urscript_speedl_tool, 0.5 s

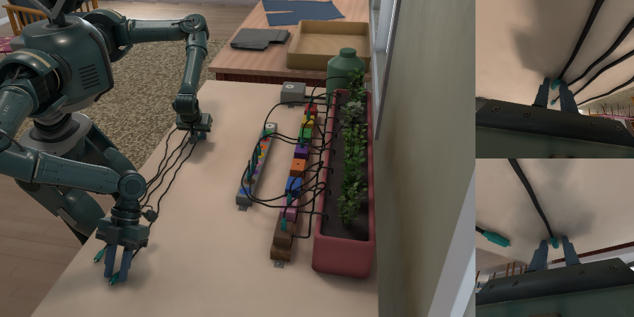R -302 764 706, -20 84 -51, 93 -1 -38, 28. L -153 764 1336, 10 84 54, -98 0 19, 20. Base. Camera 780, -2 54 84, 100 3 0

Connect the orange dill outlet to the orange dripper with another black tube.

speedl(in_tool([-0.002, 0.000, -0.002, 0.00, 0.01, 0.00]), a=5) # right
rq_move(254) # right
speedl(in_tool([-0.001, 0.000, -0.001, 0.00, 0.00, 0.00]), a=5) # left
rq_move(255) # left
set_base([0.000, 0.000, 0.000])
